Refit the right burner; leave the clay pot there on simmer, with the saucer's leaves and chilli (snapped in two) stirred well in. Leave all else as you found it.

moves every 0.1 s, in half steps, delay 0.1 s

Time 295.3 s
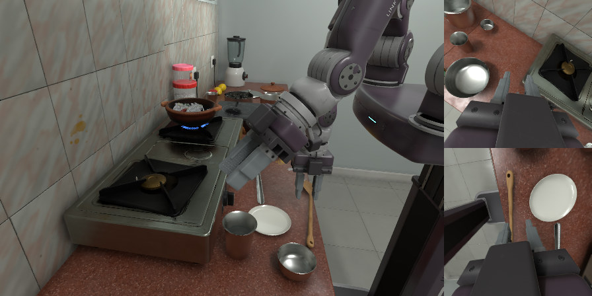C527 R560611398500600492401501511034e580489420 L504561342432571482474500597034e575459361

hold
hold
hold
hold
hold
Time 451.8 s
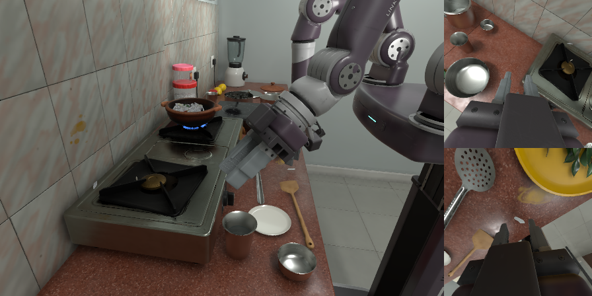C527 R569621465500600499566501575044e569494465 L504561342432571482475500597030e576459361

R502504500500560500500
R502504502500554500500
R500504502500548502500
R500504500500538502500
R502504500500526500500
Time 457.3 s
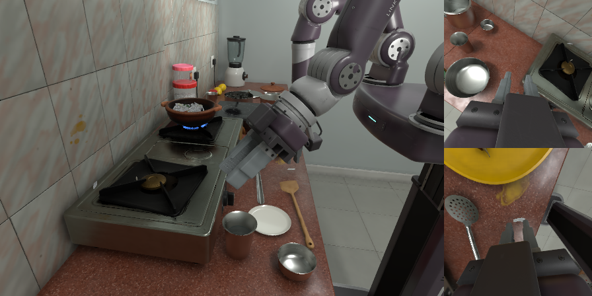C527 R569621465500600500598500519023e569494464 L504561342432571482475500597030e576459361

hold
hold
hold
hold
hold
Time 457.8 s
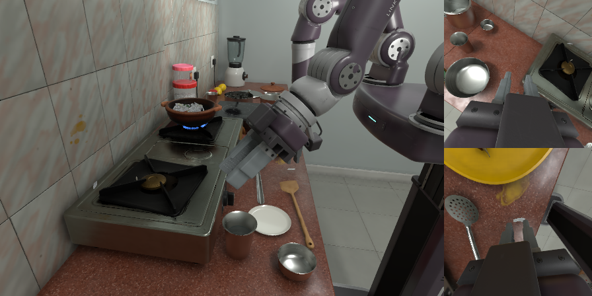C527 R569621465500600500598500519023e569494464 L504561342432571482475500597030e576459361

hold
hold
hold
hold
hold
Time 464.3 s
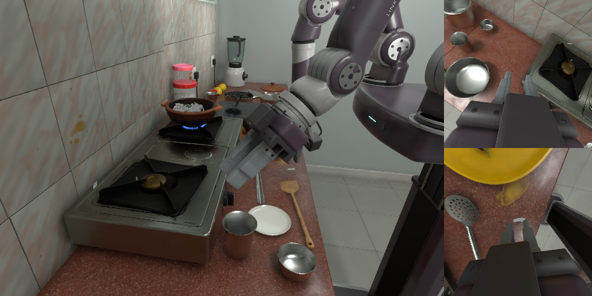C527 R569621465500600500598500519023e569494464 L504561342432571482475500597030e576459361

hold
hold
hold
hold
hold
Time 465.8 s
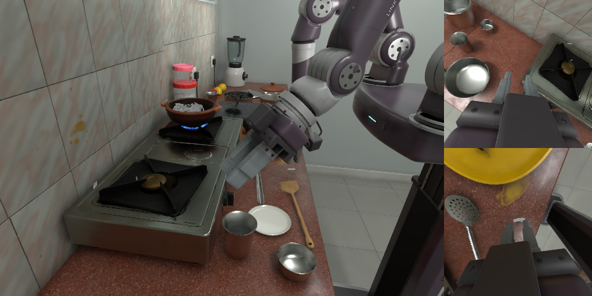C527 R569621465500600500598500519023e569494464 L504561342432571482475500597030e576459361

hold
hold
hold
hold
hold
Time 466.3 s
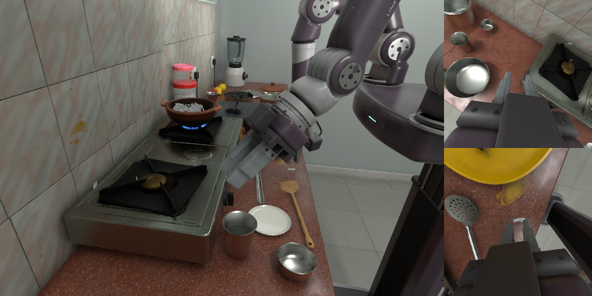C527 R569621465500600500598500519023e569494464 L504561342432571482475500597030e576459361

hold
hold
hold
hold
hold
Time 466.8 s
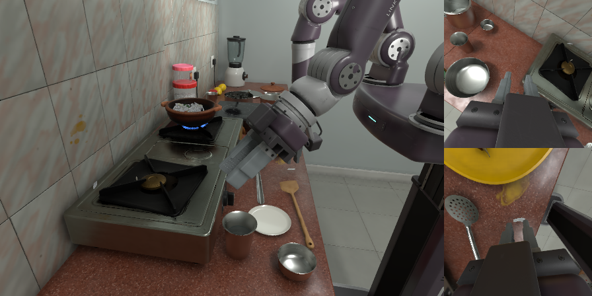C527 R569621465500600500598500519023e569494464 L504561342432571482475500597030e576459361

hold
hold
hold
hold
hold
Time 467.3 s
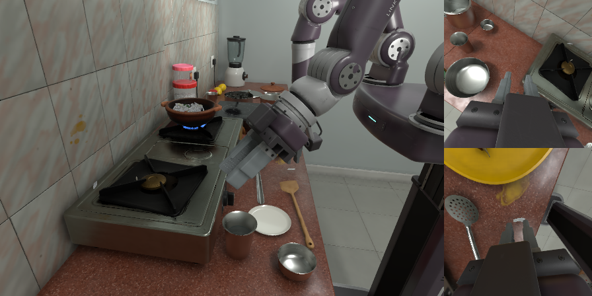C527 R569621465500600500598500519023e569494464 L504561342432571482475500597030e576459361

hold
hold
hold
hold
hold
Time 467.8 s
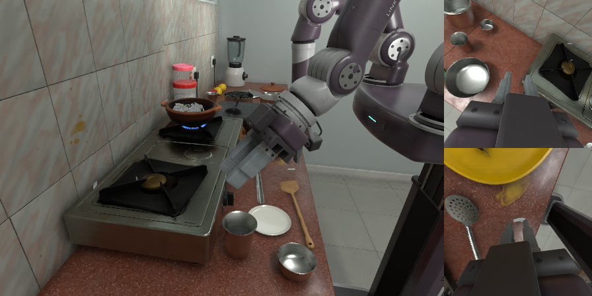C527 R569621465500600500598500519023e569494464 L504561342432571482475500597030e576459361

hold
hold
hold
hold
hold
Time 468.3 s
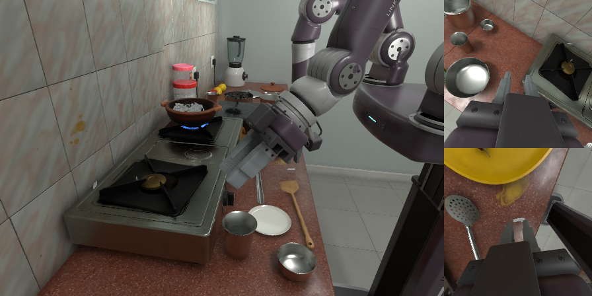C527 R569621465500600500598500519023e569494464 L504561342432571482475500597030e576459361

hold
hold
hold
hold
hold
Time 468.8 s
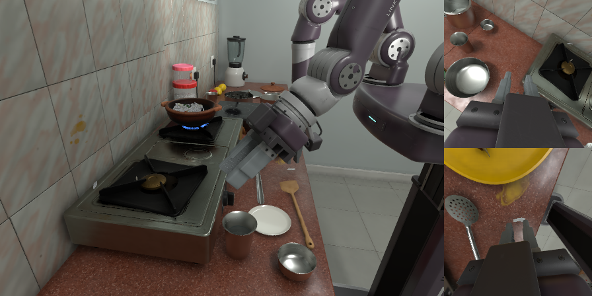C527 R569621465500600500598500519023e569494464 L504561342432571482475500597030e576459361

hold
hold
hold
hold
hold
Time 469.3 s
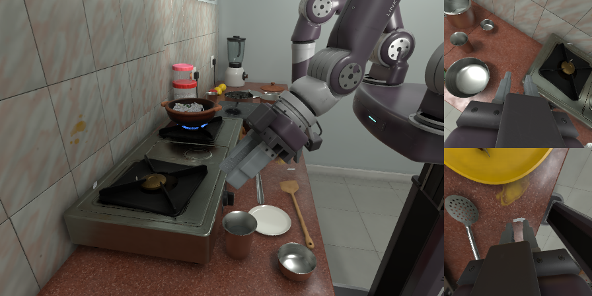C527 R569621465500600500598500519023e569494464 L504561342432571482475500597030e576459361

hold
hold
hold
hold
hold
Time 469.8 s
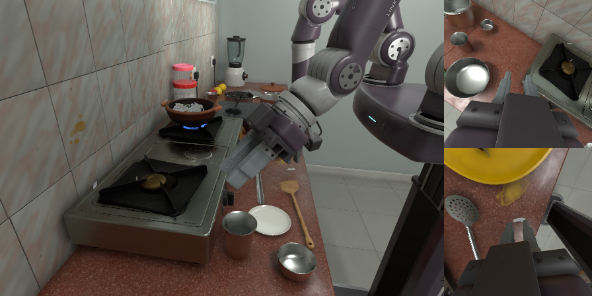C527 R569621465500600500598500519023e569494464 L504561342432571482475500597030e576459361

hold
hold
hold
hold
hold
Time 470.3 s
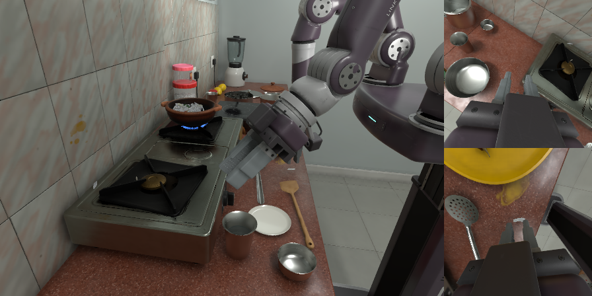C527 R569621465500600500598500519023e569494464 L504561342432571482475500597030e576459361

hold
hold
R504514501500500500510
R506530501
R504532501
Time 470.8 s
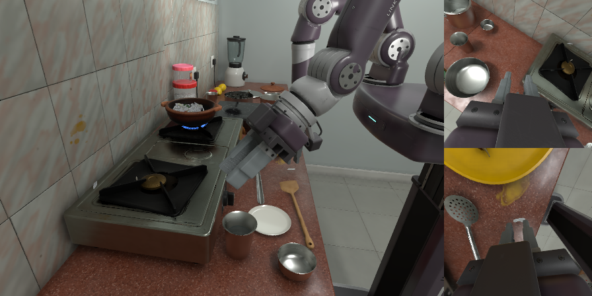C527 R569622465500600500598500519023e569495464 L504561342432571482475500597030e576459361

R504522501
R504516501
R504512501
R502506500
R502500500500500502497
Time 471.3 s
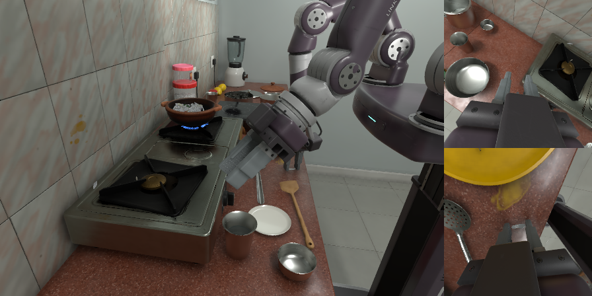C527 R569629465500600500598500519033e567501464 L504561342432571482475500597030e576459361

hold
R502498500500500500497
hold
R502500500500500500497
hold
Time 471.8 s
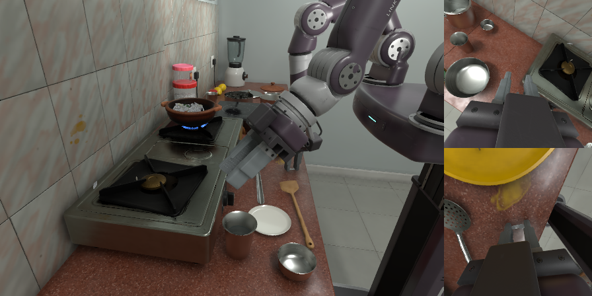C527 R569629465500600500598500519026e567502464 L504561342432571482475500597030e576459361

R502498500500500500497
hold
R502498502500500500497
hold
R502500500500500500497
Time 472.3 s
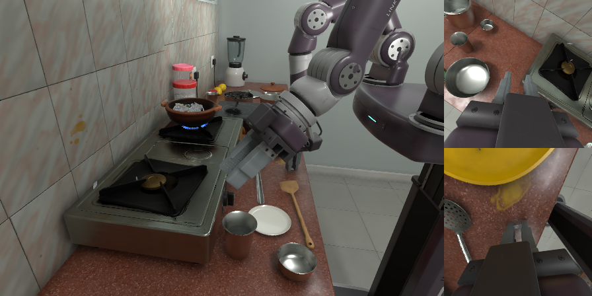C527 R569629465500600500598500519017e567502464 L504561342432571482475500597030e576459361

hold
R502498500500500500497
R502498500
hold
hold
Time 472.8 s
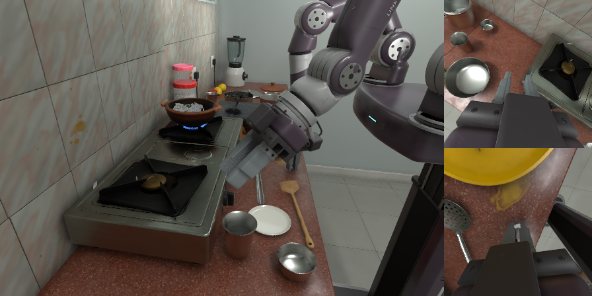C527 R570629465500600500598500519012e567501464 L504561342432571482475500597030e576459361

hold
hold
hold
hold
hold
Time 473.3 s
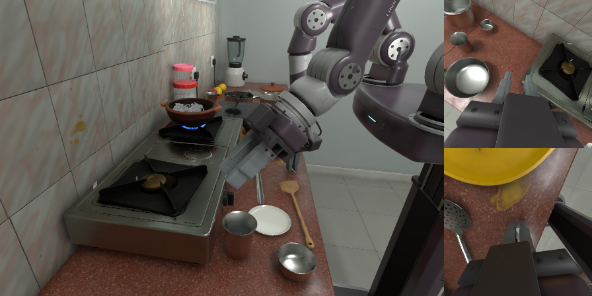C527 R569629465500600500598500519011e567502464 L504561342432571482475500597030e576459361

hold
hold
R502498500
R502496500
R502494500
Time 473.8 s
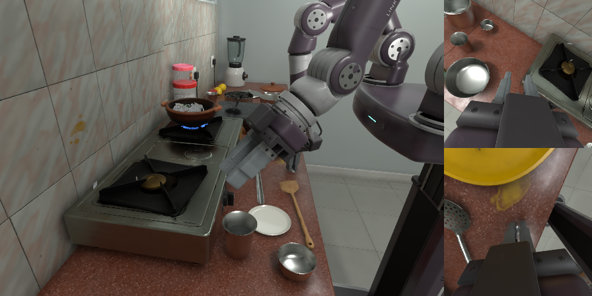C527 R569629465500600500598500519011e567502464 L504561342432571482475500597030e576459361

R502492500
R502490500
R502486500
R502478502
R502472502
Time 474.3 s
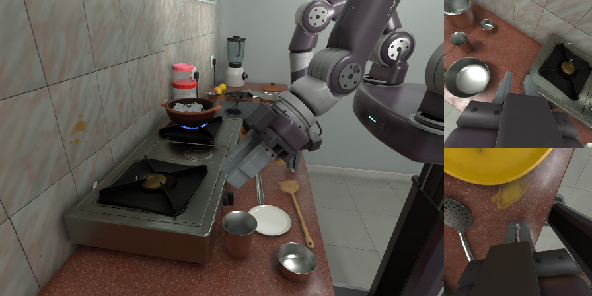C527 R570627465500600500598500519011e568499464 L504561342432571482475500597030e576459361

R502470500
R504474501
R502484500
hold
hold
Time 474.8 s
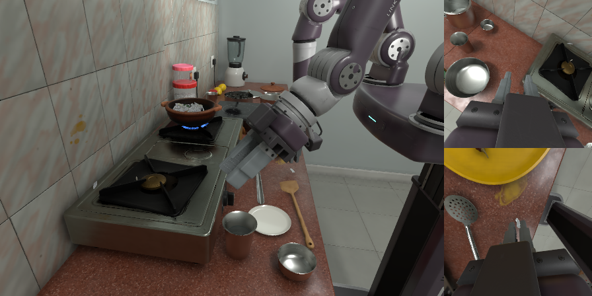C527 R570621465500600500598500519011e570493464 L504561342432571482475500597030e576459361

hold
hold
hold
hold
hold
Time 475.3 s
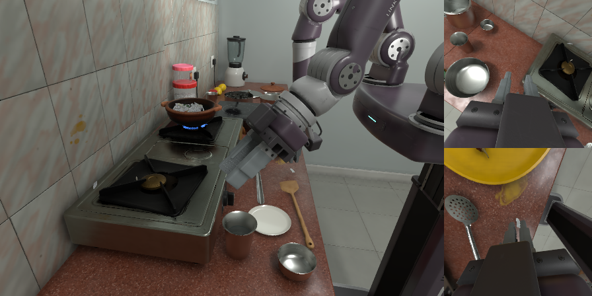C527 R570621465500600500598500519011e570493464 L504561342432571482475500597030e576459361

hold
hold
hold
hold
hold
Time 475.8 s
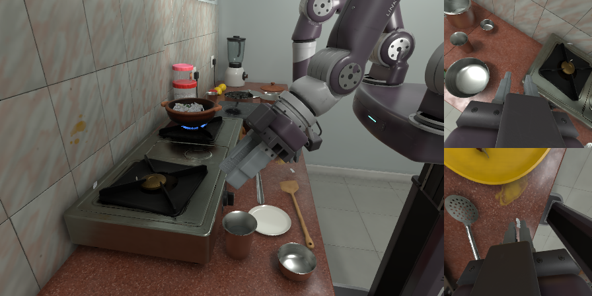C527 R569621465500600500598500519011e570493464 L504561342432571482475500597030e576459361

hold
hold
hold
hold
hold
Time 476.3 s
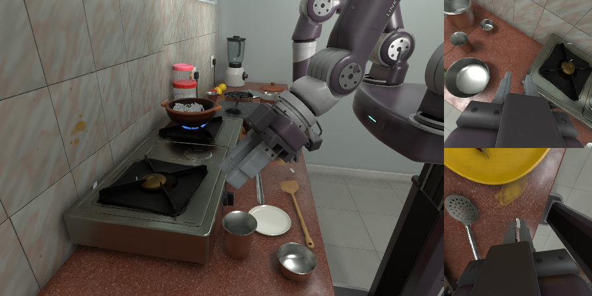C527 R570621465500600500598500519011e570493464 L504561342432571482475500597030e576459361

hold
hold
hold
hold
hold
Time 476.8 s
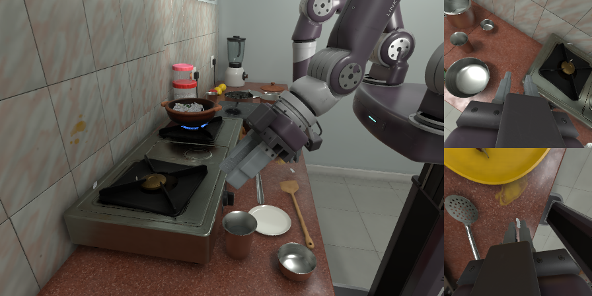C527 R570621465500600500598500519011e570493464 L504561342432571482475500597030e576459361

hold
hold
hold
hold
hold
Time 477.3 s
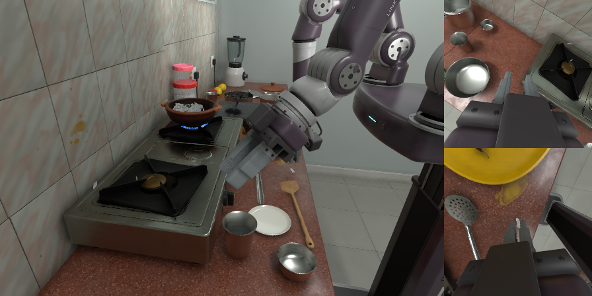C527 R570621465500600500598500519011e570493464 L504561342432571482475500597030e576459361

hold
hold
hold
hold
hold
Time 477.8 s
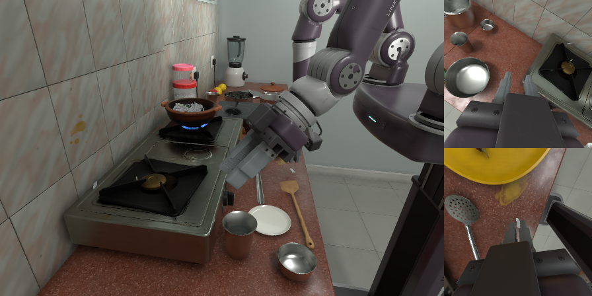C527 R570621465500600500598500519011e570493464 L504561342432571482475500597030e576459361

hold
hold
hold
hold
hold
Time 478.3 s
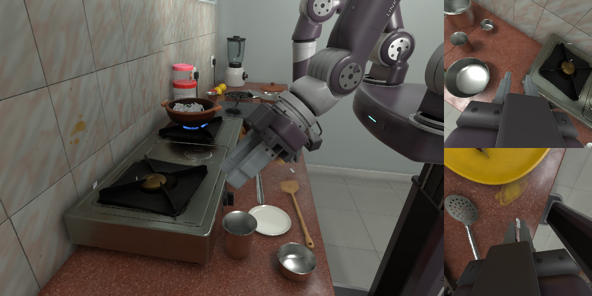C527 R570621465500600500598500519011e570493464 L504561342432571482475500597030e576459361

hold
hold
hold
hold
hold
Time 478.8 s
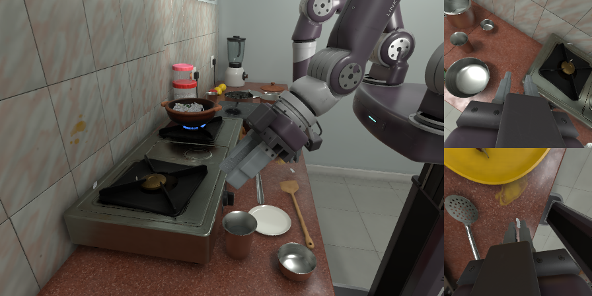C527 R570621465500600500598500519011e570493464 L504561342432571482475500597030e576459361

hold
hold
hold
hold
hold
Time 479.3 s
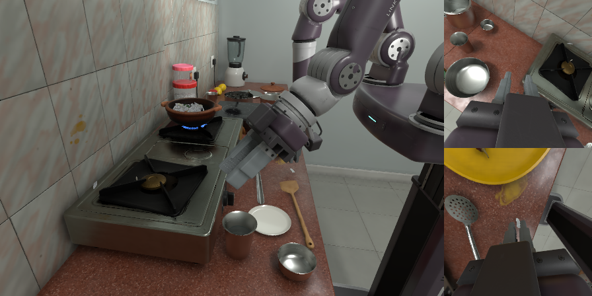C527 R570621465500600500598500519011e570493464 L504561342432571482475500597030e576459361

hold
hold
hold
hold
hold
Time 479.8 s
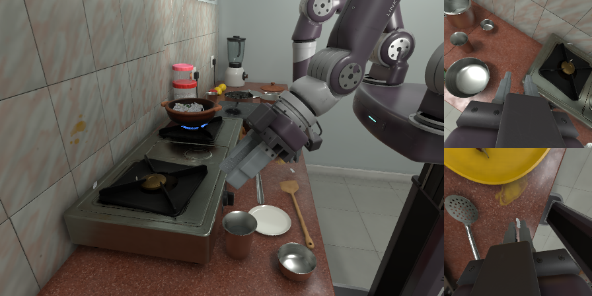C527 R570621465500600500598500519011e570493464 L504561342432571482475500597030e576459361

hold
hold
hold
hold
hold
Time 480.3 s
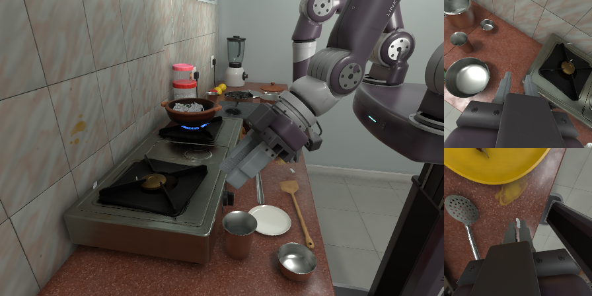C527 R570621465500600500598500519011e570493464 L504561342432571482475500597030e576459361

hold
hold
hold
hold
hold
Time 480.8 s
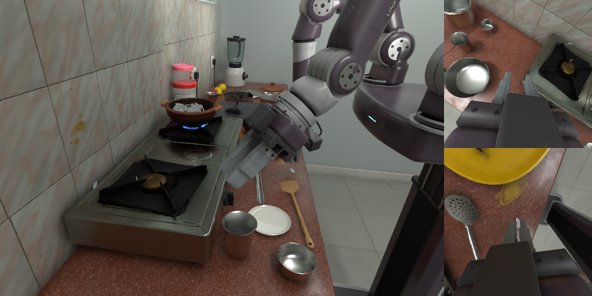C527 R570621465500600500598500519011e570493464 L504561342432571482475500597030e576459361

hold
hold
hold
hold
hold
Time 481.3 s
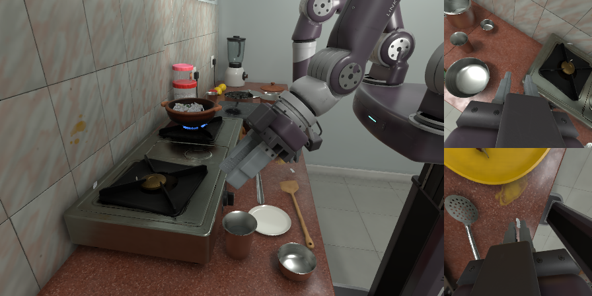C527 R570621465500600500598500519011e570493464 L504561342432571482475500597030e576459361

hold
hold
hold
hold
hold
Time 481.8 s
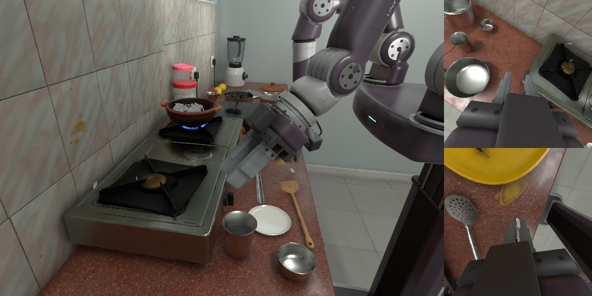C527 R570621465500600500598500519011e570493464 L504561342432571482475500597030e576459361

hold
hold
hold
hold
hold
